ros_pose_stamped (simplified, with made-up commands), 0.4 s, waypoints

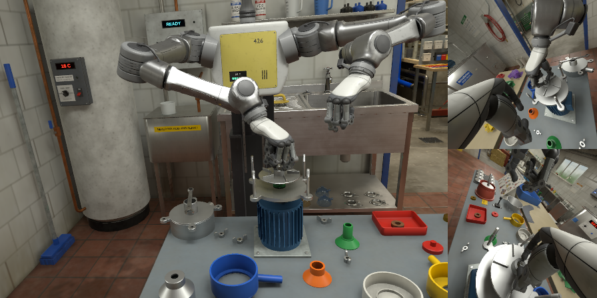R 595 84 241, 0 -2 -100, 62 78 -1, 7, tips 17 35 121, 18 69 123, 7 48 69, -11 46 61. L 574 250 341, -1 0 -100, -71 71 1, 9, tips 17 -33 122, 18 -69 124, 7 -47 80, -11 -43 72. Base. Camera 1456 41 602, -94 -12 -32, -10 99 -7
right_pose: {position: {x: 0.5949, y: 0.0843, z: 0.2407}, orientation: {x: 0.331, y: 0.944, z: -0.009, w: 0.003}}
right_gripper: {position: 0.0072}
right_thumb: {thumb_x: 0.0172, thumb_y: 0.0351, thumb_z: 0.1213}
right_index: {index_x: 0.0180, index_y: 0.0690, index_z: 0.1231}
right_middle: {middle_x: 0.0071, middle_y: 0.0481, middle_z: 0.0688}
right_ring: {ring_x: -0.0107, ring_y: 0.0456, ring_z: 0.0609}
left_pose: {position: {x: 0.5741, y: 0.2497, z: 0.3410}, orientation: {x: 0.382, y: -0.924, z: -0.001, w: 0.004}}
left_gripper: {position: 0.0088}
left_thumb: {thumb_x: 0.0168, thumb_y: -0.0329, thumb_z: 0.1223}
left_index: {index_x: 0.0182, index_y: -0.0688, index_z: 0.1236}
left_middle: {middle_x: 0.0066, middle_y: -0.0469, middle_z: 0.0803}
left_ring: {ring_x: -0.0107, ring_y: -0.0434, ring_z: 0.0718}
base: {forward: 0.0000, left: 0.0000, turn_left: 0.000}

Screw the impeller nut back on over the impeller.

right_pose: {position: {x: 0.5964, y: 0.0867, z: 0.2424}, orientation: {x: 0.049, y: 0.999, z: -0.005, w: 0.001}}
right_gripper: {position: 0.0060}
right_thumb: {thumb_x: 0.0173, thumb_y: 0.0359, thumb_z: 0.1216}
right_index: {index_x: 0.0179, index_y: 0.0673, index_z: 0.1224}
right_middle: {middle_x: 0.0071, middle_y: 0.0468, middle_z: 0.0796}
right_ring: {ring_x: -0.0107, ring_y: 0.0433, ring_z: 0.0708}
left_pose: {position: {x: 0.5737, y: 0.2516, z: 0.3411}, orientation: {x: 0.382, y: -0.924, z: -0.001, w: 0.004}}
left_gripper: {position: 0.0089}
left_thumb: {thumb_x: 0.0165, thumb_y: -0.0330, thumb_z: 0.1223}
left_index: {index_x: 0.0178, index_y: -0.0687, index_z: 0.1242}
left_middle: {middle_x: 0.0065, middle_y: -0.0474, middle_z: 0.0802}
left_ring: {ring_x: -0.0108, ring_y: -0.0434, ring_z: 0.0718}
base: {forward: 0.0001, left: 0.0000, turn_left: 0.000}
